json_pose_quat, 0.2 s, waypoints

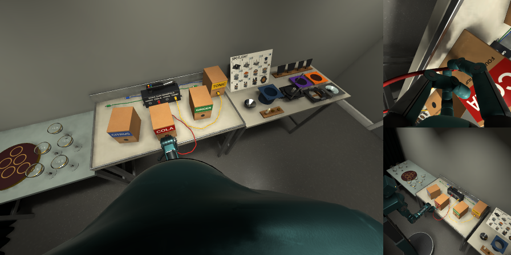R 489 60 898, 69 9 -72, 71 9 69, 18, tips 0 29 105, 8 5 150, -12 7 153. Base. Camera 95 -14 1706, 50 -10 -86, -20 -98 0
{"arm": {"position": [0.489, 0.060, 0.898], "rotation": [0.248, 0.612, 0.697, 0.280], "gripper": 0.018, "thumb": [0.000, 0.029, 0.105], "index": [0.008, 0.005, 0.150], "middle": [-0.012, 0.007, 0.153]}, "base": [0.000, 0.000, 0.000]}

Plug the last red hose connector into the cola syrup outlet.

{"arm": {"position": [0.486, 0.059, 0.898], "rotation": [0.250, 0.611, 0.696, 0.283], "gripper": 0.004, "index": [-0.008, -0.004, 0.139], "middle": [0.005, -0.003, 0.143]}}
